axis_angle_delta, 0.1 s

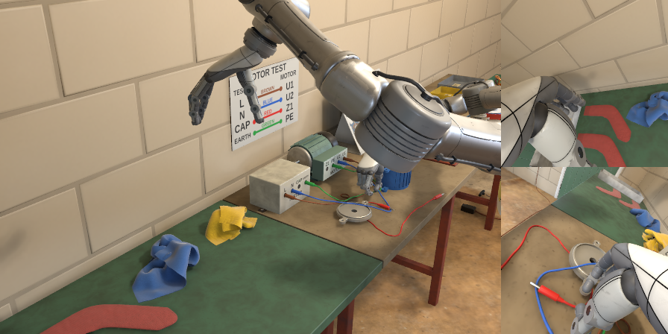R 525 -261 42, -12 2 -99, 21 98 0, 9, tips 17 33 122, 18 69 124, 7 47 80, -11 43 71. L 612 452 512, 0 0 -100, -89 -46 0, 104, tips 9 10 133, 25 -112 135, 6 -113 135, -11 -113 131. Camera 64 1250 833, 48 -77 -41, -85 -52 -2

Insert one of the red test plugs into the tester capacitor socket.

right position: -0.9 0.3 -0.4; gripper: 0.8; thumb: 0.0 0.0 0.0; index: -0.1 0.0 0.0; middle: 0.0 -0.1 0.0; ring: 0.0 0.0 0.0
left position: 0.0 0.0 0.0
